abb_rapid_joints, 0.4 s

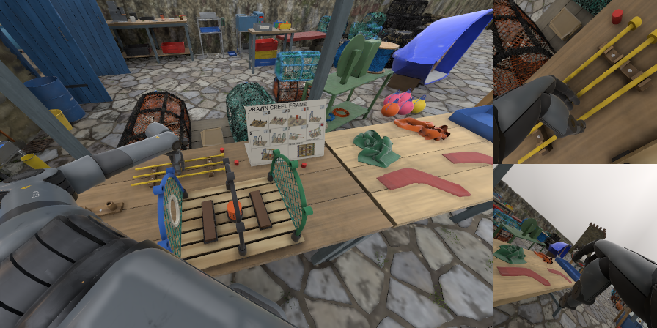R joints -27 27 44 139 48 -47 1, 419 -530 332, 65 -15 -74, 73 -15 67, 52, tips 16 0 124, 28 92 125, 6 44 75, -13 40 66. L joints 4 75 -20 90 67 -68 46, 455 537 49, -38 -27 -88, -70 -54 47, 32, tips 17 -21 123, 26 -70 125, 6 -69 123, -15 -71 121. Torso joints 703. Base. Camera 120 30 656, 61 28 -74, 42 -91 0
T_ROB_R: MoveAbsJ [-27.5,27.0,44.0,139.5,47.9,-47.1,1.0], vmax, fine, tool0;
T_ROB_R: g_MoveTo 51.6;
T_ROB_R: Set_thumb [16.5,-0.2,123.8];
T_ROB_R: Set_index [27.7,91.9,125.0];
T_ROB_R: Set_middle [5.6,44.0,74.9];
T_ROB_R: Set_ring [-13.1,39.9,66.4];
T_ROB_L: MoveAbsJ [3.9,74.9,-20.4,90.2,67.1,-68.1,46.3], vmax, fine, tool0;
T_ROB_L: g_MoveTo 31.8;
T_ROB_L: Set_thumb [17.1,-21.3,123.4];
T_ROB_L: Set_index [25.6,-70.2,124.6];
T_ROB_L: Set_middle [5.6,-69.2,123.2];
T_ROB_L: Set_ring [-14.7,-71.2,121.2];
Set_torso [702.6];
Set_base [0.0,0.0,0.0];

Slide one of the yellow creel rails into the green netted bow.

T_ROB_R: MoveAbsJ [-27.2,27.1,43.7,139.6,47.3,-47.4,1.4], vmax, fine, tool0;
T_ROB_R: g_MoveTo 51.7;
T_ROB_R: Set_thumb [16.6,0.2,123.8];
T_ROB_R: Set_index [27.6,92.1,125.0];
T_ROB_R: Set_middle [5.6,44.0,75.0];
T_ROB_R: Set_ring [-13.1,39.9,66.5];
T_ROB_L: MoveAbsJ [3.4,74.3,-22.6,89.7,68.3,-66.6,46.1], vmax, fine, tool0;
T_ROB_L: g_MoveTo 21.5;
T_ROB_L: Set_thumb [17.1,-27.1,123.4];
T_ROB_L: Set_index [25.4,-62.2,124.6];
T_ROB_L: Set_middle [5.6,-66.2,124.0];
T_ROB_L: Set_ring [-14.5,-63.2,121.2];
Set_base [0.2,0.0,0.0];
